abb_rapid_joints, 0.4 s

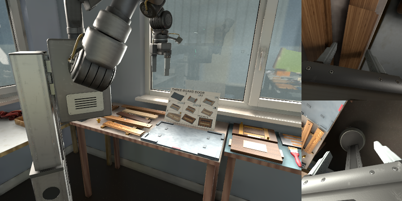R joints 154 9 -124 121 -38 44 -156, 378 -79 477, 0 0 -100, 0 -100 0, 110. L joints 54 73 -121 34 -32 41 115, 250 837 31, 0 0 -100, -62 79 0, 74. Torso joints 815. Base. Camera 1 -796 593, 40 86 -30, 91 -42 0
T_ROB_R: MoveAbsJ [153.9,8.7,-123.7,121.3,-37.6,43.7,-155.7], vmax, fine, tool0;
T_ROB_R: g_MoveTo 110.0;
T_ROB_L: MoveAbsJ [54.5,72.6,-121.4,33.7,-32.5,40.6,115.3], vmax, fine, tool0;
T_ROB_L: g_MoveTo 74.0;
Set_torso [815.4];
Set_base [0.0,0.0,0.0];

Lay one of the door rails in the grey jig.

T_ROB_R: MoveAbsJ [153.9,8.7,-123.8,121.2,-37.6,43.7,-155.8], vmax, fine, tool0;
T_ROB_L: MoveAbsJ [51.7,71.3,-120.5,31.7,-30.4,41.6,116.8], vmax, fine, tool0;
